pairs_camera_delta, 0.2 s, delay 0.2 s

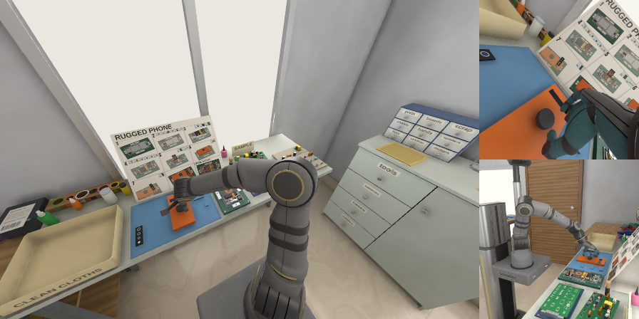R -232 185 655, 0 78 63, -58 -51 64, 24, tips 13 14 91, 13 65 92, 5 37 62. Base. Camera 1440, 0 -78 -63

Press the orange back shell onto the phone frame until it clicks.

position x=-9 y=+9 z=-7 rotation rx=+0.6 ry=+6.1 rz=+5.5 grip=+1 thumb thumb_x=+0 thumb_y=+0 thumb_z=+0 index index_x=+0 index_y=+0 index_z=+0 middle middle_x=+0 middle_y=+0 middle_z=+0 | base forward=+0 left=+0 turn_left=+0.0
